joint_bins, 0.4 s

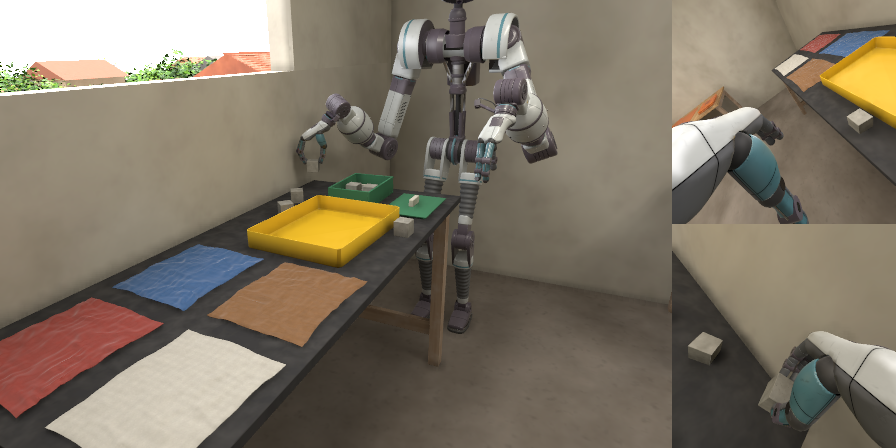R joints 9 14 11 122 -16 -103 46, 507 -451 133, 0 0 -100, 47 -88 0, 45, tips 22 26 153, 30 92 154, 5 91 155. L joints 33 25 -3 101 24 -88 7, 723 350 215, 0 0 -100, -100 0 0, 119, tips 21 13 152, 30 -130 154, 6 -130 154. Torso joints 569. Base. Camera 2142 700 565, -79 -50 -35, -53 85 -3

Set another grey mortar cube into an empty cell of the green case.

122 130 122 144 146 131 107 66 128 128 128 128 128 128 128 128 128 128 128 128 128 128 128 128 255 128 128 128 128 128 128 128 128 128 128 128 128 128
